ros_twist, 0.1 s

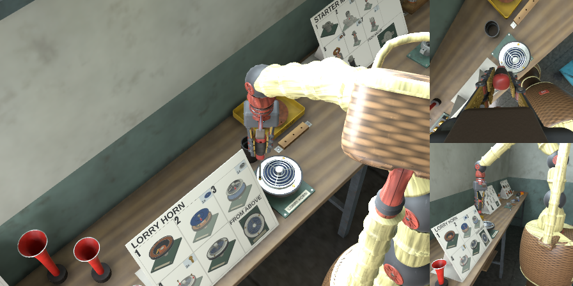R 522 163 248, -1 2 -100, -38 -93 -2, 30. Base. Camera -312 505 1552, 56 -14 -82, -34 -94 -7

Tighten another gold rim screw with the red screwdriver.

twist: {linear: {x: 0.001, y: -0.002, z: -0.006}, angular: {x: -0.01, y: 0.06, z: -1.97}}
gripper: {position: 0.000}
cmd_vel: {linear: {x: 0.000, y: 0.000}, angular: {z: 0.00}}
